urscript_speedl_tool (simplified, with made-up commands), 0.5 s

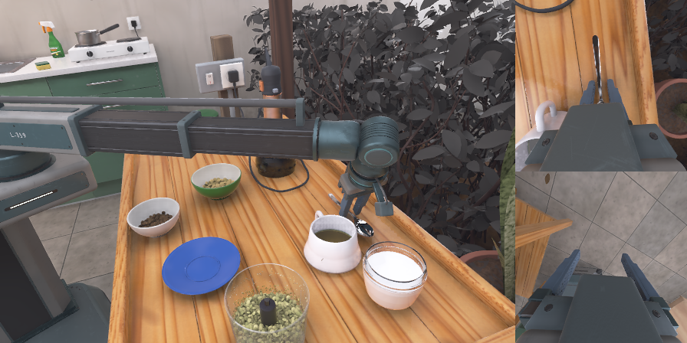R -366 481 -45, 0 100 0, -74 0 -68, 80. L 173 459 606, -4 90 42, 97 -7 25, 23. Camera 475, -4 49 87, 100 8 0

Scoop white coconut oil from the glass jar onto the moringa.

right: speedl(in_tool([0.000, 0.001, 0.000, 0.00, 0.00, 0.00]), a=5)
right: rq_move(0)
left: speedl(in_tool([0.005, 0.000, -0.012, 0.02, 0.13, 0.02]), a=5)
left: rq_move(179)
